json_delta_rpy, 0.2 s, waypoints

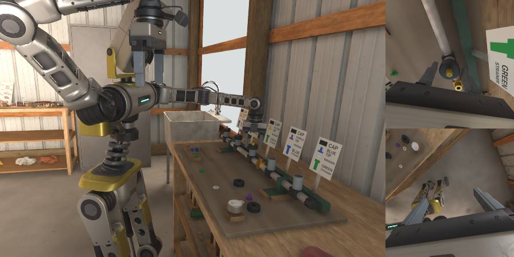R 256 -312 467, 0 0 -100, 0 -100 0, 110. L 534 335 133, 0 0 -100, 99 -12 0, 57. Base. Camera 482 -897 499, -19 95 -23, 98 21 2

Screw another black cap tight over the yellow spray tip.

{"right": {"position": {"x": 0.6, "y": -0.4, "z": 0.0}}, "left": {"position": {"x": 0.5, "y": 0.4, "z": 0.9}, "rotation": {"roll": 0.0, "pitch": -0.1, "yaw": 50.1}}, "base": {"forward": -0.3, "left": 0.0, "turn_left": 0.0}}
